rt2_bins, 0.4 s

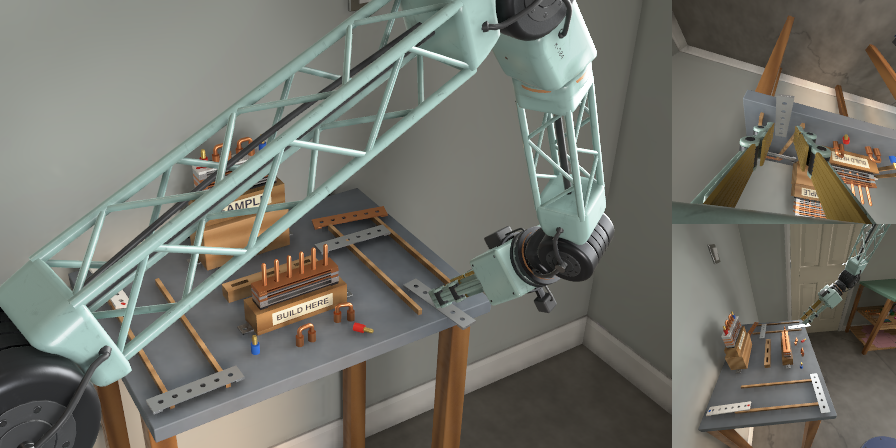R 405 -776 857, 72 7 -69, -14 99 -5, 40. Base. Camera -597 18 1795, 74 -41 -53, -49 -87 -1

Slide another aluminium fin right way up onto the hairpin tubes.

0 154 130 140 123 192 126 196 128 128 128
